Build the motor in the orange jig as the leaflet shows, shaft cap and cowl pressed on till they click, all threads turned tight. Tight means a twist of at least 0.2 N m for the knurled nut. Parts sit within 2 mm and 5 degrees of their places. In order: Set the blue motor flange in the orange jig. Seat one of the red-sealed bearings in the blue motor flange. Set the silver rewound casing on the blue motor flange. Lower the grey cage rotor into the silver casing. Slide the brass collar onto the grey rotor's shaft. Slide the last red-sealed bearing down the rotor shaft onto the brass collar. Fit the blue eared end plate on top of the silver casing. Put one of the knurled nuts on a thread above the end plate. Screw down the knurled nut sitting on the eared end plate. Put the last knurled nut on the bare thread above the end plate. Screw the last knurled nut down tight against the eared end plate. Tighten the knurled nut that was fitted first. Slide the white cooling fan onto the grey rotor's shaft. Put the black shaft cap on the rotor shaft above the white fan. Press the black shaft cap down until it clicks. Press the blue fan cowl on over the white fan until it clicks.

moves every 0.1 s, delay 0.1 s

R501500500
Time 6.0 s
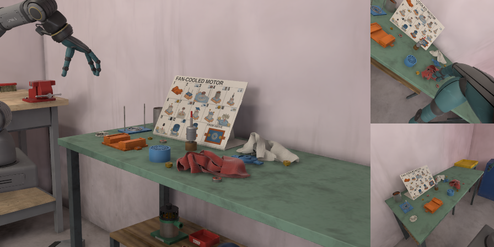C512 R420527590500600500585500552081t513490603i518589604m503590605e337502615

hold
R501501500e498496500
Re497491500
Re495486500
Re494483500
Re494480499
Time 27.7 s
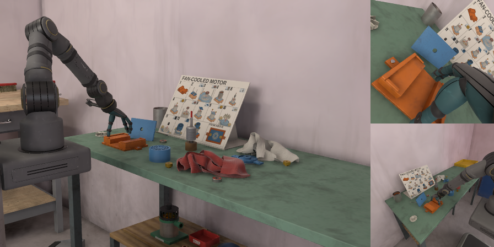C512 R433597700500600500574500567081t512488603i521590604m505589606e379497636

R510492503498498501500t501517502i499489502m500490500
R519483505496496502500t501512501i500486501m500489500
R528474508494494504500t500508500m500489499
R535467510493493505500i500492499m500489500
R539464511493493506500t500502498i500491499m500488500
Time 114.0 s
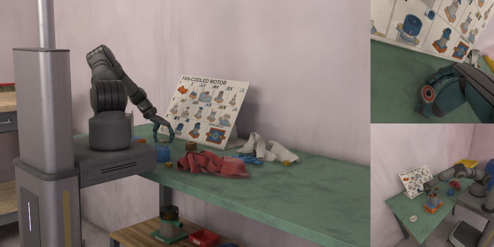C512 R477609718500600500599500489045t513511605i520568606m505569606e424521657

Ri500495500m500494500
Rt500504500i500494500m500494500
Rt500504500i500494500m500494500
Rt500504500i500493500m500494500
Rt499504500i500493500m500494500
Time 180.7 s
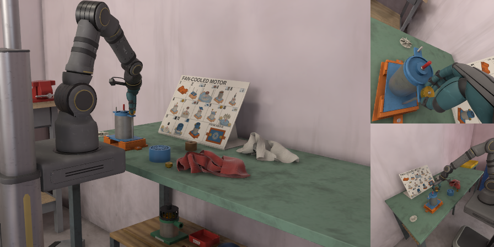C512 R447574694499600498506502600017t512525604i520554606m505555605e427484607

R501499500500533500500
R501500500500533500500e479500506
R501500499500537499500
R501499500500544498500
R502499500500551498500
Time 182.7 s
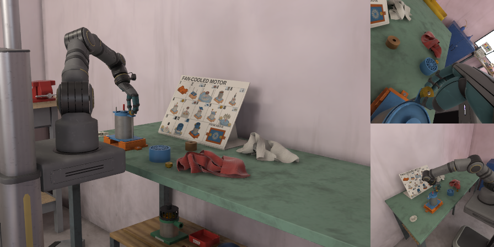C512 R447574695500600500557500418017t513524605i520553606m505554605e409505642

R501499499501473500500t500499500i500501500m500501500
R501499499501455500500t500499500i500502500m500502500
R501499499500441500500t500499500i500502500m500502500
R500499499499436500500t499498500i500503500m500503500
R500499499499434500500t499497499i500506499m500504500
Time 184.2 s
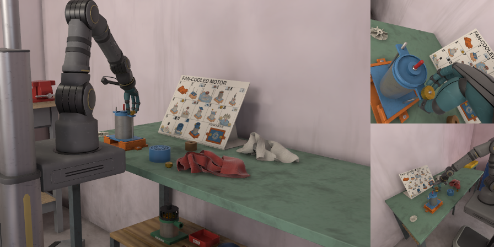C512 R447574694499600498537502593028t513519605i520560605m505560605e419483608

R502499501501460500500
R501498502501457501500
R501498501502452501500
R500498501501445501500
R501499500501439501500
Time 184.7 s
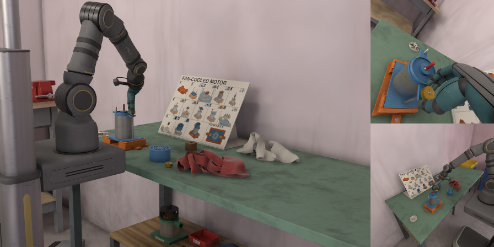C512 R447574694500600498476502597028t513519605i520560605m505560605e431485608

R501499500501435501500
R502500499500435501500
R502500499500435500500
R502501499500435500500
R502501499500435500500
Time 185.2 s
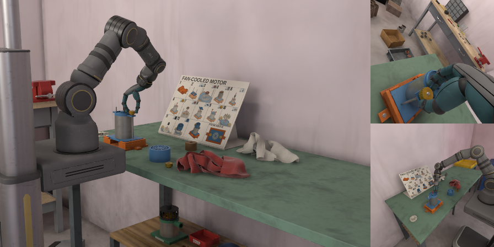C512 R447573695501600500407501536028t513519605i520560605m505560605e448496618

R501500499499445500500
R501500498499465500500
hold
hold
hold
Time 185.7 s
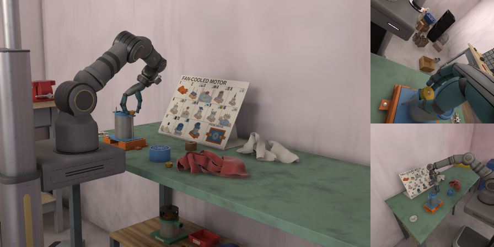C512 R447574695501600500403501477028t513519605i520560605m505560605e452508630

hold
R500499500500502500500t500505500i500496500m500495500
R500499500500505500500
R501499500500508500500t500505500i500496500m500495500
R501499499500513500500t500499500i500496500m500495500
R500499499500528500500t500499500i500496501m500499500
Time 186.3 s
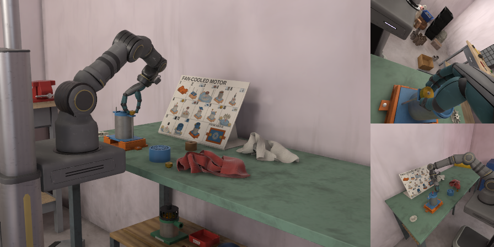C512 R447574695501600500401501483021t513522605i520556605m505556606e452508629

R500499499501545500500t500501499i501500500m500498499
R501500499501558500500t501509498i500499499m500496498
R501500499500563500500t502515496i499496498m500494497
R501500499500565500500t502518495i499493498m500492497
R501499499500565500500
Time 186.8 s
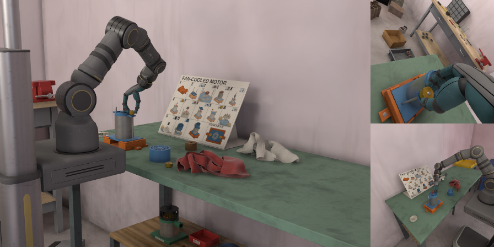C512 R447574695501600499415501552018t512523604i520554605m505554605e448497618

R500499499500565500500
R501499499500563500500m499492497
R501499499501556500500m499491497
R501500499501547500500
R501500499500541500500
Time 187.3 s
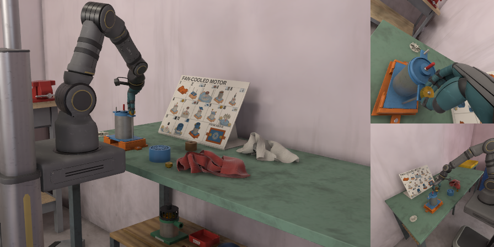C512 R447574694500600498489502599017t512525604i521554605m505555606e432485608

R500500500500537500500
R500499500500535499500t503514496i498492497m500491496
R500499500500534499500
R500499500500534499500e478500506
R501499500500538499500
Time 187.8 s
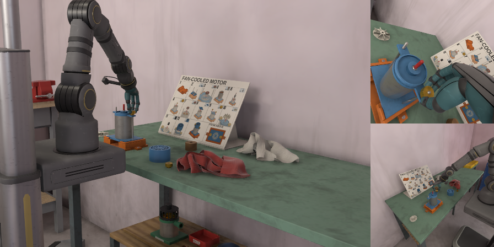C512 R447574694499600498542502591017t512525604i520555605m505555605e421483607

R501499500500545499500
R502499500501552498500
R502498500501558498500
R502498500500562498500
R501499500500564499500t502513496i499493498m500493497
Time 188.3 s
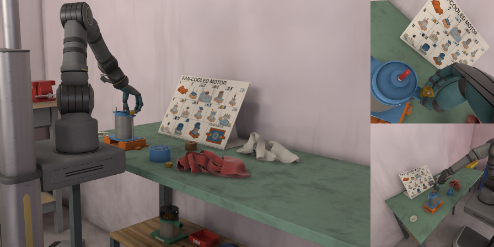C512 R447574695498600500591502541017t513524604i520554605m505554605e413485614

R501499500500565499500t502515495m500492497e482526545
R501499499500565499500
R501499499500565500500t502516495
R501499499500564500500
R501499499499556500500
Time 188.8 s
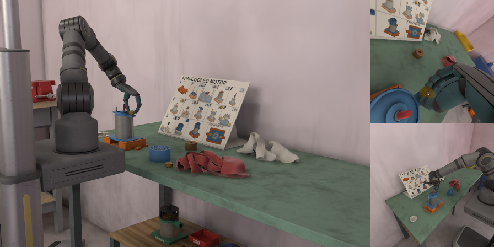C512 R447574695499600501586501448017t513523604i520554605m506553605e407496632

R501499499499537500500
hold
hold
hold
hold
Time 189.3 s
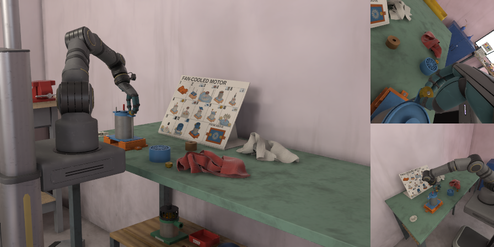C512 R447574695500600501557501418017t513523604i520554605m506553605e410505641

R501499499500497500500t501510497i499496499m500496498
R501499499500491500500t500502500i500499500m500499500
R501499499500472500500t500499500i500501500m500501500
R501499500500453501500t500499500i500502500m500502500
R501499500500439501500t500499500i500502500m500502500
R500499500500433500500t500498500i500503500m500503500
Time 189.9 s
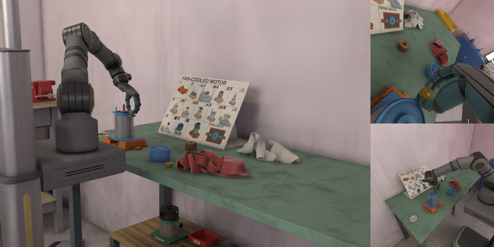C512 R447574695500600501577501436022t513521605i520555605m506555605e408500637

R500499499500431500500i500502500
R500500499500431500500
R500500499500432500500
R499500500500434500500i500501500m500502500
R499500500500442500500
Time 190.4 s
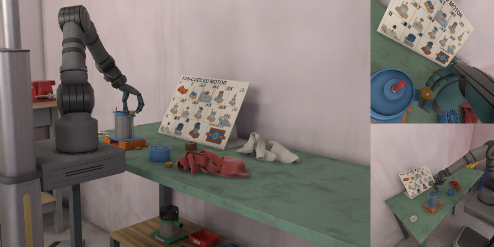C512 R447574695499600499595501531026t513519605i521557605m506558605e411487618

R500500500500451501500i500501501
R500500500500457501500i500501501
R501499500501461501500t499500500
R502498500501464500500
R503498500501467500500e521501494
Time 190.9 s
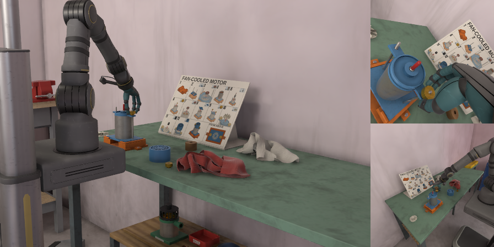C512 R446574694498600498549502587028t513519605i521559606m506560605e418483608

R502499500501468500500
R502499500500465500500
R500499501501457500500
R500498501501448501500
R500498501501440501500
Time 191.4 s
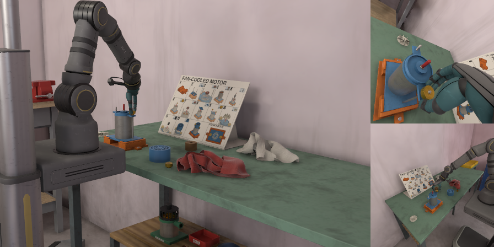C512 R447574694500600498499502600028t512519605i520559606m506560605e427484607

R501499501501434501500i500502500
R502500500501432501500
R503500499501432501500
R502500498500432500500
R502500498500432500500
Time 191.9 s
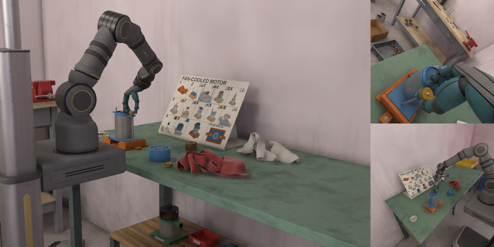C512 R447573695501600500418501558028t512519605i520560606m506560605e445494616

R501500499499432500500
R501500499499435500500
R501500499499453500500
R501500499499475500500
R500499499500491500500
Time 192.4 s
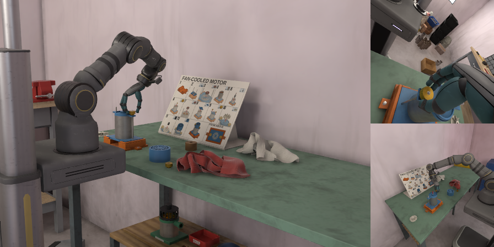C512 R447574695501600500406501467028t512519605i520560606m506560605e451510632

hold
R500499499
hold
R501500499500501500500t500506500i500494500m500495500
R501500499500503500500
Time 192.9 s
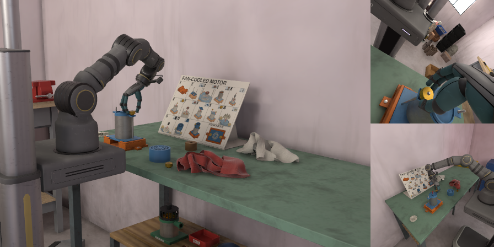C512 R447573695501600500409501459028t512519605i520560606m506560605e450511634

R501500499500505500500t500506500i500494500m500495500
R500499499500508500500t500500499i500494500m500494500
R500499500500518500500t501506498i499497499m500497499
R501499500500536500500t502513496i499495498m499495497
R501499500500552500500t502517496i499494498m499494497
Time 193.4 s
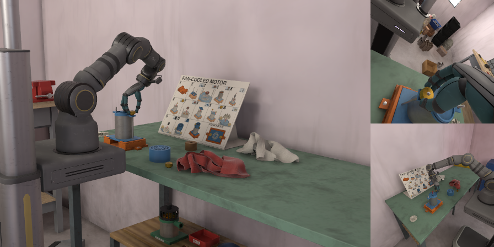C512 R447574695501600500404501473020t512522604i520554606m506555606e451510632

R501499500500562500500t502513497i499495498m499495498
R500499500500565500500t501511497
R500499500500565500500m500495498
R500499499501565500500t501513496i499494498m500494497
R501499500501565500500t502515495i499494498
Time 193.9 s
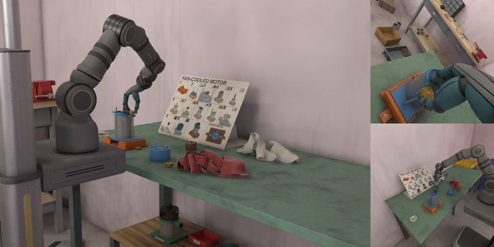C512 R447574695501600499420501559018t512523604i520553605m505555605e446495617

R501499499500564500500t503517495i499493498m500493497
R501499499500562500500
R501499499500557499500i498493498
R501499499500549499500
R501499500501541499500
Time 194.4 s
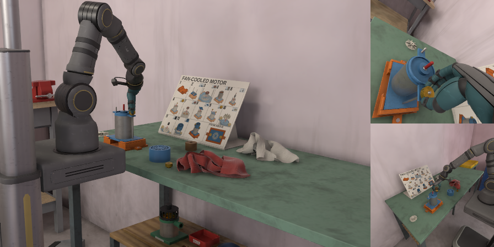C512 R447574694500600498498502600017t511525604i521554605m505556605e429485607

R501499500501535500500
R501499500501534500500e477498504
R501499500500535500500
R501499500500537499500
R502499500500539498500
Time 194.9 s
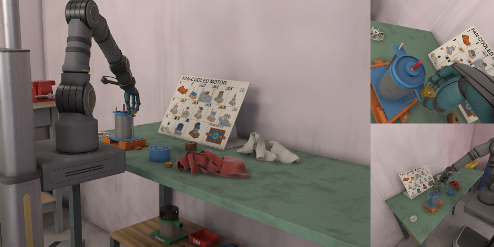C512 R447574694497600499550502587017t511525604i520555605m505556605e419483608

R502498500500546498500e480506518
R502498500499555498500
R502498500499562498500
R502498500499565498500
R502498499500565498500
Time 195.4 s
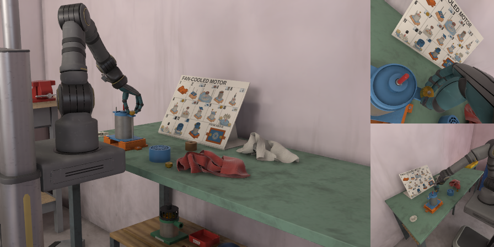C512 R447574695498600500596502528018t512525604i520555605m505555605e411486616

R502499499500565499500
R502499499500565499500
R501499499499564500500
R501499499499548500500
hold
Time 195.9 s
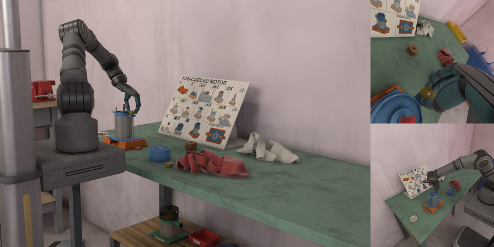C512 R447574695500600501578501438018t512524604i520554605m505555605e406499635

hold
R501498498500502500500
hold
hold
R501498499500497500500t501509498i499495499m500496499
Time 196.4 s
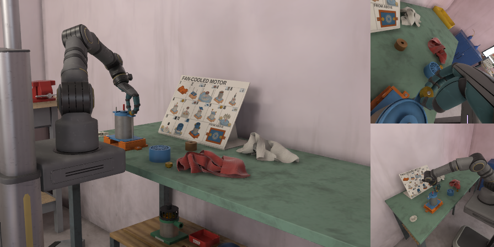C512 R447574695500600501568501427018t513524604i520554605m505555605e408503639

R501498499500494500500t500502500i500499500m500499500
R501494499t500499500i500501500m500501500
R501490499t500499500i500502500m500501500
R501488499t500499500i500502500m500502500
R501489499t500498500i500503500m500503500
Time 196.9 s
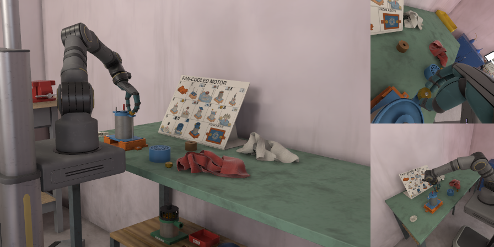C512 R447572695500600501572501430021t513522605i520556606m505556605e407502638

Rt500496500i500504500m500504500
hold
hold
Rm500501500
hold
R501499499
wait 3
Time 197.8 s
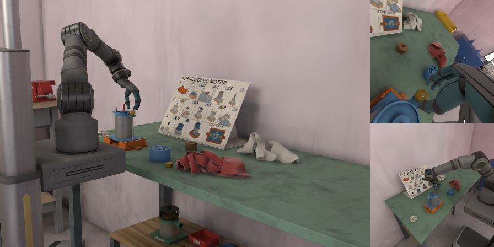C512 R447569695500600501572501430030t512518605i520560606m505561605e407501638

hold
R505490499500498500500t500496500i500505500m500504500
R511483498500495500500
R521484496500489500500
R530491494500483500500
R537500493500479500500
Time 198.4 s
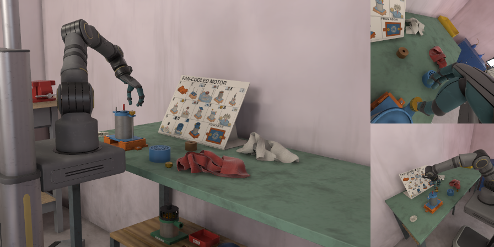C512 R451565694500600501577501436037t512514605i520565606m505564605e408499636

R540504492500478500500
R540507492500477500500
R540507492500477500500
R539507492501477500500
R539507491501477500500
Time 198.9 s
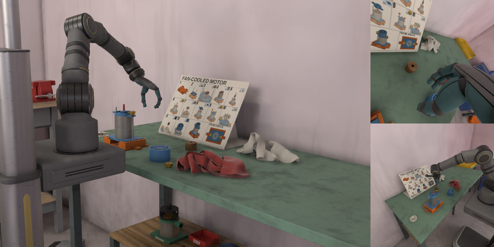C512 R468567691499600500594501465038t512514605i520565606m505564605e413494630

R537507490501477500500
R536508489500477500500
R533508488500477500500
R531507486500478500500
R529507485500478500500
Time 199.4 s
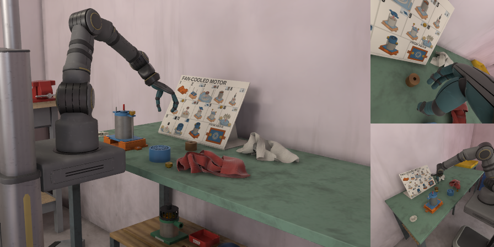C512 R483571686499600500600501499038t512514605i520565606m505564605e418490625

R527507484500477500500
R524508483500477501500
R521508481501477501500
R518508479501477500500
R516507478501477500500
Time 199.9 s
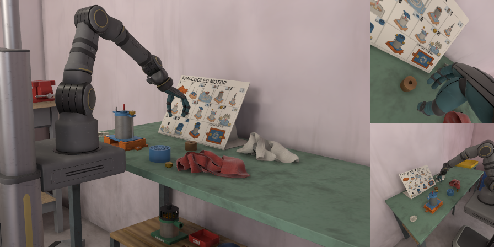C512 R493574679498600500595502532038t512514605i520565606m505564605e424488618

R513507476500477500500
R510508475500477500500
R507508473500477500500
R504508471500477500500
R502507468500477500500
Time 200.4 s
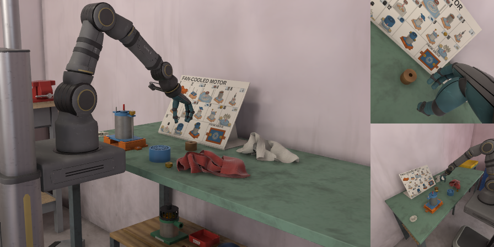C512 R497578669498600500578502562038t512514605i520565606m505564605e431485609

R499507466500477500500
R495506465501477500500e509499467
R492506464501477500500e505499469
R490506463501476500500
R489506463501476500500
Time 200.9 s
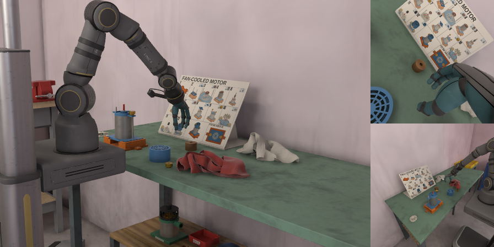C512 R495581654498600499554502584038t512514605i520565606m505564605e437485594

R488507462500476500500
R488508462500477500500
R488510461500477500500
R488514462500477501500
R488524464500478501500
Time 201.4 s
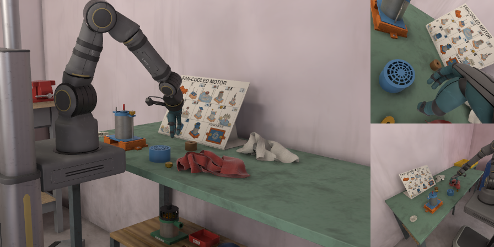C512 R490585638499600499522501598038t512514605i520565606m505564605e437485586

R490534468500481500500
R493536478500487500500
R496531488499493500500
R498519496499497500500
R500509499
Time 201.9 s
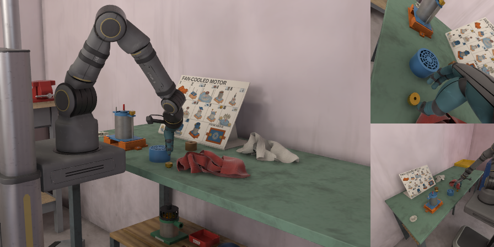C512 R486598627499600499500501600038t512514605i520565606m505564605e446490576

hold
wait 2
R500500500
R500501500
R500507500
R499514500501500500500
